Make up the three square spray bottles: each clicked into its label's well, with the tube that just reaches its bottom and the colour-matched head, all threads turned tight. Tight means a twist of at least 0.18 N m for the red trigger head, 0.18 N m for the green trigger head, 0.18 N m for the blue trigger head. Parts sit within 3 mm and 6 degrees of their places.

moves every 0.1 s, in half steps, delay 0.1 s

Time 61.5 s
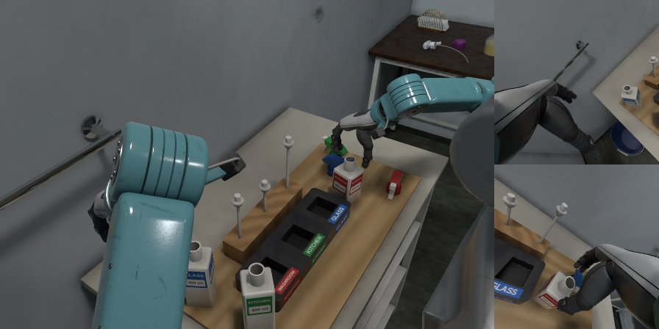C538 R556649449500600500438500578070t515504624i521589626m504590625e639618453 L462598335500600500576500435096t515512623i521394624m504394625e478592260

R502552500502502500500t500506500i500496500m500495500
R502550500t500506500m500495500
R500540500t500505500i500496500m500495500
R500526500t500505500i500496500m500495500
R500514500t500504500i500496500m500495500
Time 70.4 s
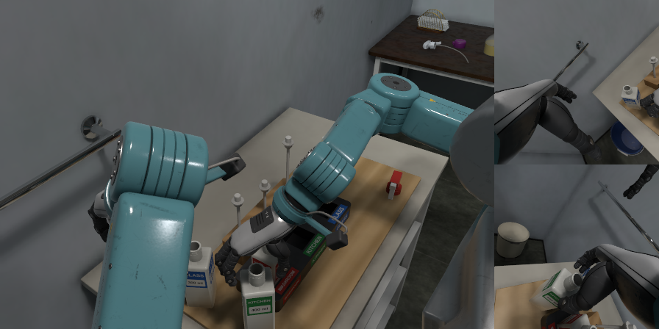C538 R498641357500600500401500490064t515507624i521586625m504587625e562599421 L462598335500600500576500435096t515512623i521394624m504394625e478592260

R500528500t500505500i500495500m500495500
R500514500i500495500m500495500
Rt500504500i500495500m500495500
Rt500499500i499500500m500495500
Rt500506500i500497500m500499500
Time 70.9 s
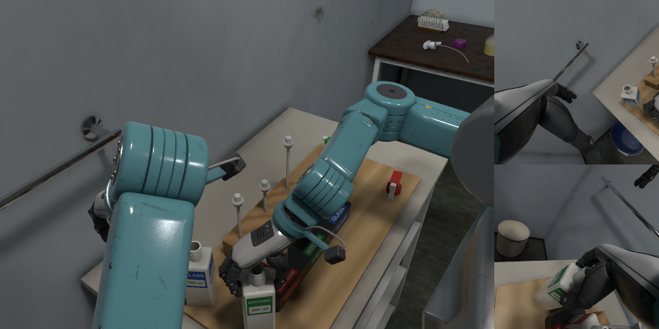C538 R498647357500600500401500490052t515512624i521579625m504579625e562602422 L462598335500600500576500435096t515512623i521394624m504394625e478592260

Rt501519498i500489499m500496499
Rt502531494i500481497m501492498
R500498500t502533492i499479495m501489497
R500486500t502534492i499477495m500487497
R500468500
R504438502500506500500
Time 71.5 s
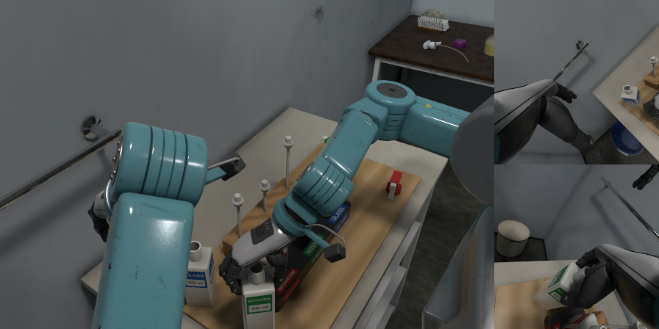C538 R498646357500600500401500490049t515514624i521578625m504579625e562602421 L461598335500600500576500435096t515512623i521394624m504394625e478592260

R509414505500512500500t503534491
R521400513500518500500e514436498
R532400522500522500500e520434500
R544408534500524500500e531438512
R557422545500526498500
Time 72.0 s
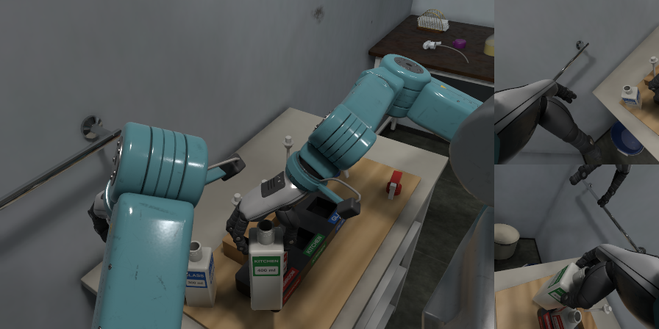C538 R503622360500600499400500504049t515514624i521578625m504578625e565589421 L461598335500600500576500435096t515512623i521394624m504394625e478592260

R563440562500526498500
R563460576500526500500
R555482590500526500500
R546498598500526498500
R532516603500526498500
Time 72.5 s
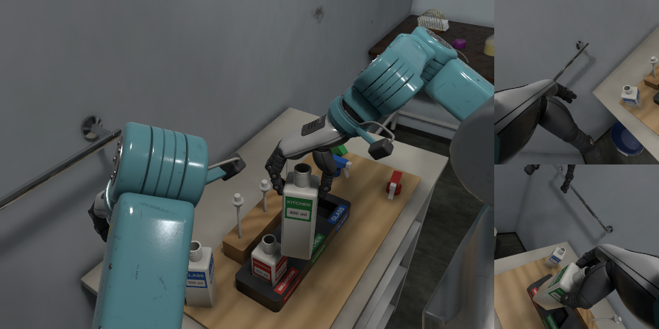C538 R518611380499600499404499528049t515514624i521578625m504578625e578581432 L462598335500600500576500435096t515512623i521394624m504394625e478592260

R517530603500526498500
R506550596500526498500e547534542
R500566583500524498500e538534533
R494580562500524498500
R495584540500522500500
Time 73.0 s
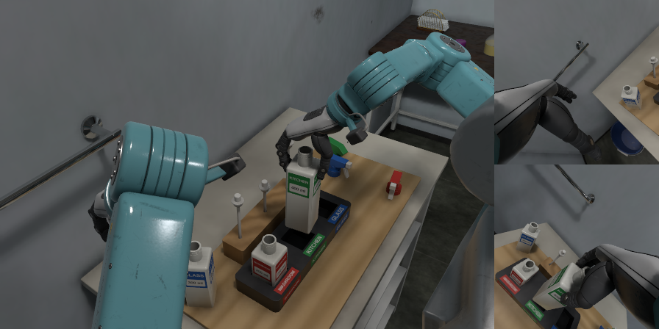C538 R521623404500600499413501550049t515514624i521578625m504578625e592589444 L462598335500600500576500435096t515512623i521394624m504394625e478592260

R496568520502518500500
R499544506502512500500
R500522500
hold
hold
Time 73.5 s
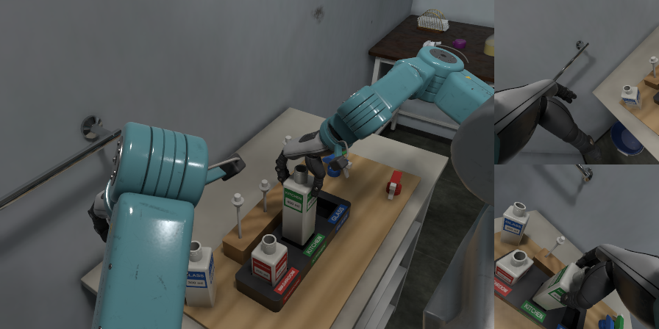C538 R521636408500600499419500559049t515514624i521578625m504578625e592596446 L462598335500600500576500435096t515512623i521394624m504394625e478592260

hold
R500504498
R498508498498502500500
R498514498
R500518500
R502520500
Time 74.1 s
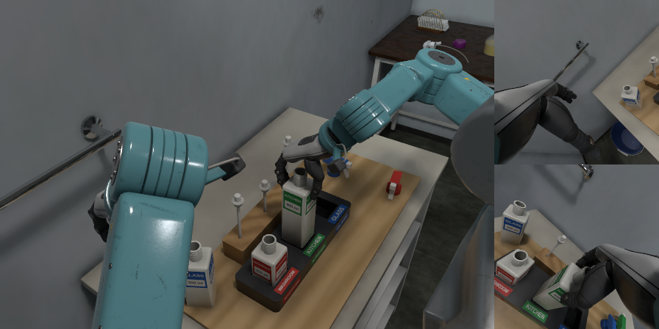C538 R521639408500600498420501560049t515514624i521578625m504578625e591598447 L461598335500600500576500435096t515512623i521394624m504394625e478592260

R500518500
R500518500
R500518500
R500518500
R500518500
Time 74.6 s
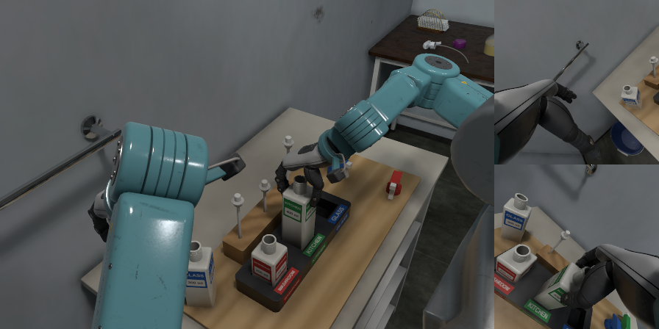C538 R521643408500600498420501560049t515514624i521578625m504578625e591600447 L462598335500600500576500435096t515512623i521394624m504394625e478592260

R500520500
R500520500
R502522500500500500500
R502528500
R502528500
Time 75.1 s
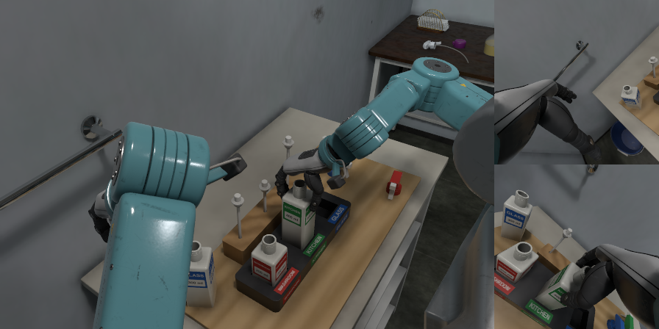C538 R521646408499600499420500560049t515514624i521577625m504578625e592603447 L462598335500600500576500435096t515512623i521394624m504394625e478592260

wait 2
R500518500t501518497i500489498m500494499
R500512500t501500500i500500501m500499500e498498500
R500510500t500499500i500501500m500501500e502496502
Rt500499500i500502500m500502500
Rt500499500i500502500m500502500
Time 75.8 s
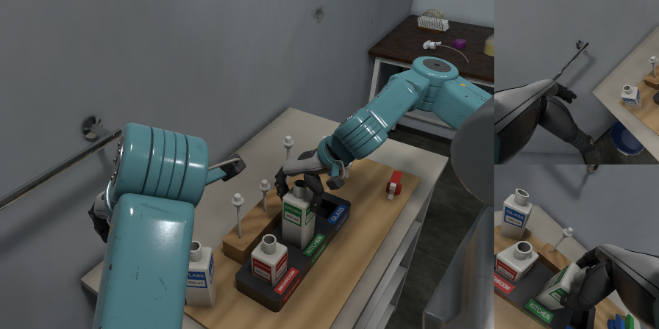C538 R520647408500600499420501560052t515511624i521579626m503579625e591602447 L461598335500600500576500435096t515512623i521394624m504394625e478592260

Rt500499500i500503500m500503500
Rt500493500i500508500m500508500
R500498500t500492500i500509500m500509500
R500486500t501495500m501506500
R500470500
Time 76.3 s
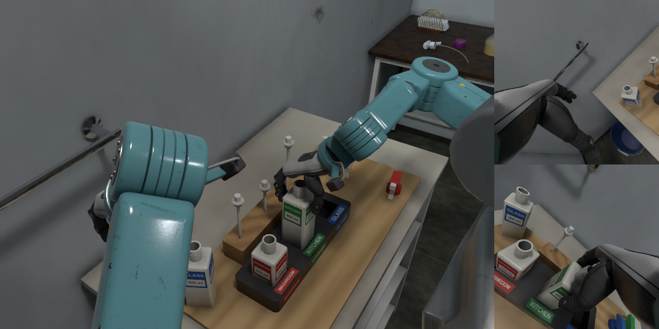C538 R521647408500600498420501560066t514506624i521587626m503587625e591602447 L462598335500600500576500435096t515512623i521394624m504394625e478592260

R500446500
R498428500
R491432495500498500500
R478448485500496500500
R451470472500490500500
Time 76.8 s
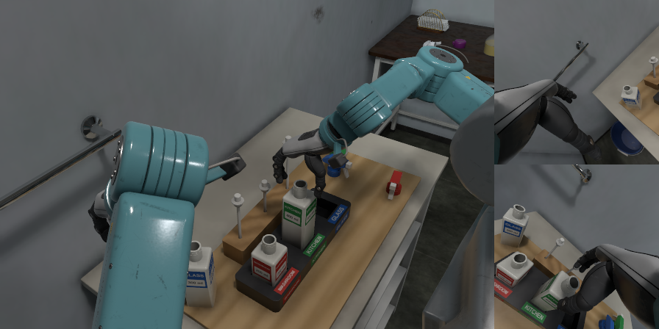C538 R520633407500600498420501559070t515504624i521589625m504589625e591595446 L462598335500600500576500435096t515512623i521394624m504394625e478592260

R427488457500480500500e444488463
R412502449502474500500e437496456
R408508446502472500500e435504452
R406512444500472502500e436512448
R406514444500472502500e438514444
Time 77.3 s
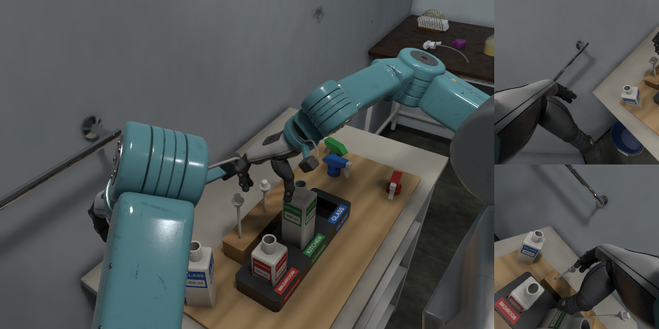C538 R499630395501600499409501542070t515504624i521589625m504589625e573594433 L462598335500600500576500435096t515512623i521394624m504394625e478592260

R406518446502470502500e443516441
R408522446502470502500e447516437
R412522449500472502500e452504432
R421524454500476502500e458506432
R444524467500482504500e472512452
